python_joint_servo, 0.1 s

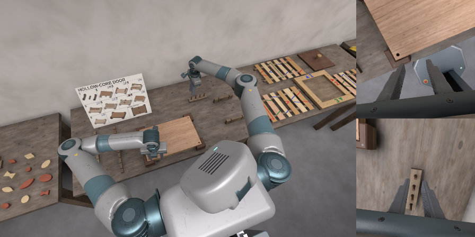R joints 85 25 -100 55 93 -78 -61, 776 -258 934, 0 0 -100, 100 1 0, 28. L joints 71 34 -88 140 73 -96 90, 373 122 949, 0 0 -100, -26 -97 0, 49. Torso joints 786. Base. Camera 34 126 1904, 49 -19 -85, -33 -94 2
right.servo_j([1.492, 0.445, -1.738, 0.965, 1.630, -1.361, -1.057])
right.gripper.move(0.028)
left.servo_j([1.247, 0.598, -1.544, 2.450, 1.273, -1.679, 1.568])
left.gripper.move(0.049)
torso.move(0.786)
base.move(0.000, 0.000, 0.000)

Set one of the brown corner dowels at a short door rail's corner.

right.servo_j([1.471, 0.437, -1.740, 0.945, 1.622, -1.342, -1.068])
left.servo_j([1.248, 0.598, -1.544, 2.449, 1.274, -1.679, 1.567])
